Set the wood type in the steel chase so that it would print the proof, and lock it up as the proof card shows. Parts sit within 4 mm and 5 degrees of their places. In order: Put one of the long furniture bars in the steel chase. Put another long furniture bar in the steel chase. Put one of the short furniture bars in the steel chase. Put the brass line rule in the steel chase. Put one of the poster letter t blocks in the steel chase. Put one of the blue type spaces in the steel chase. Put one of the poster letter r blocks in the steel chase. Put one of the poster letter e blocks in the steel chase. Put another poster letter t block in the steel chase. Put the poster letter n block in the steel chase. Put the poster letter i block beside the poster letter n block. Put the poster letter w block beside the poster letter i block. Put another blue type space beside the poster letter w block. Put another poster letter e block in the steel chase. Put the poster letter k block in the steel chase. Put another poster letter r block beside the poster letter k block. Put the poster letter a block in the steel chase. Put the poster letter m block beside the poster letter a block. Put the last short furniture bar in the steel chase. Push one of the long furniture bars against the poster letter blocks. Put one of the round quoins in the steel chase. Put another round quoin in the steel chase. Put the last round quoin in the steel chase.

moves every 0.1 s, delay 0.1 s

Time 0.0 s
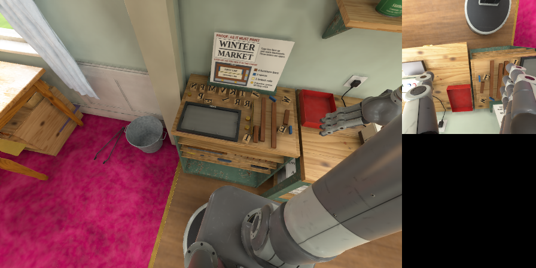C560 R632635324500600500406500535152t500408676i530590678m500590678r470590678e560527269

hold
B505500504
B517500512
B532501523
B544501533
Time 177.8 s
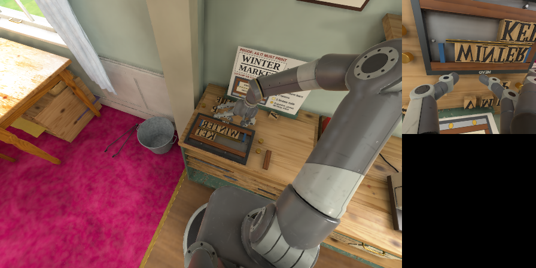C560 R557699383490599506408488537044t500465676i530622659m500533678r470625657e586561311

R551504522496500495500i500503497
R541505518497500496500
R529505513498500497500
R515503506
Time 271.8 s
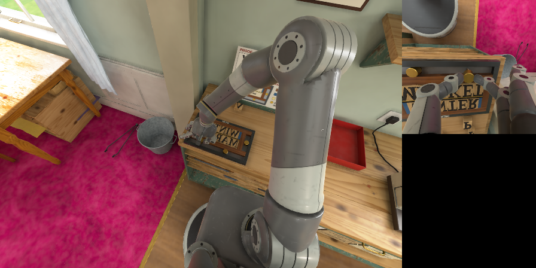C560 R498703354489599504408488538020t500477675i530602674m500520677r470595676e543551314

hold
R500506501
R499512501
R499512501
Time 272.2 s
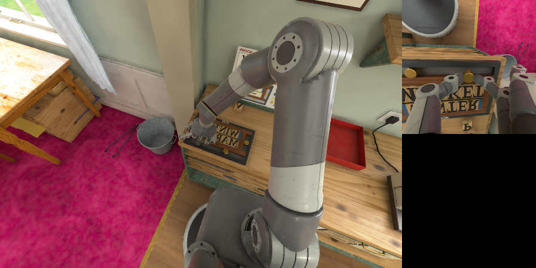C560 R497705355489599504408488538020t500477675i530602674m500520677r470595676e542553316

R500509501
R501505500
R500503500
R499503500
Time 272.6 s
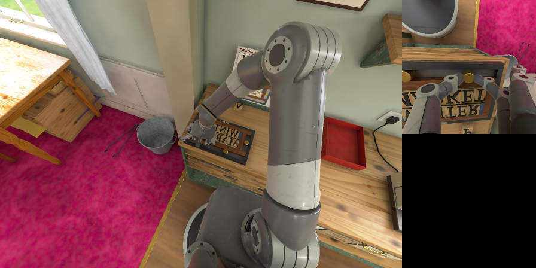C560 R497709355489599504408488538020t500477675i530602674m500520677r470595676e541554318

R500504499
R500505499
R500505500
R500505500
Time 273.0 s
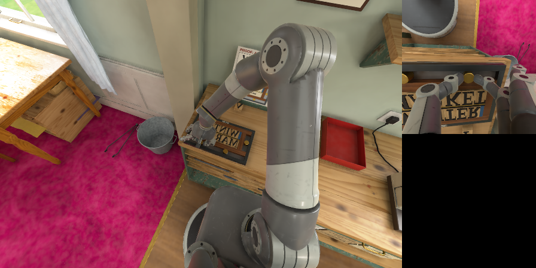C560 R497711355489599504408488538020t500477675i530602674m500520677r470595676e540556319

R500505499
R500505500
R500507499
hold
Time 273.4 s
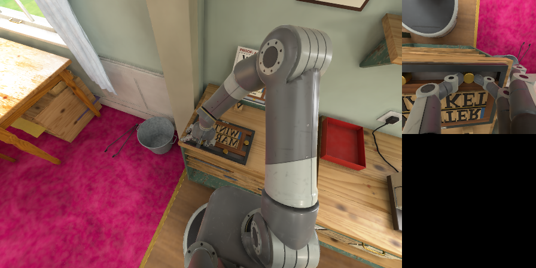C560 R497712355489599505408488538019t500477675i530602674m500520677r470595676e540557320

hold
R499503499t500510497m500484495r500499501
R499500499t500508497m500486495
R499498499t500507498m500488496
R499497499t500506498m500489497
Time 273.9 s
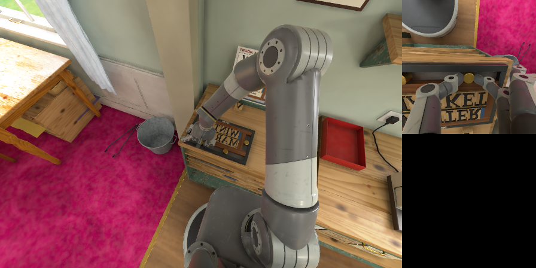C560 R498711355489599504408488538020t500477675i530602674m500520677r470595677e540556319

R500497499m500490497
Rt500506498m500491497
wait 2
Rt500503499i500503498m500495498
Rt500501500i500501500m500499500
Rt500498500m500502500
Rt500497500m500503500
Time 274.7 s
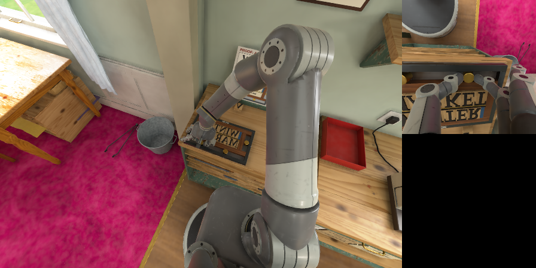C560 R498711355489599504408488538022t500475676i530601675m500521678r470595677e540556319

Rt500497500m500503500
Rm500503500r500502499
Ri500511493m500503500r500515492
Rt500499500i500516489r500519490
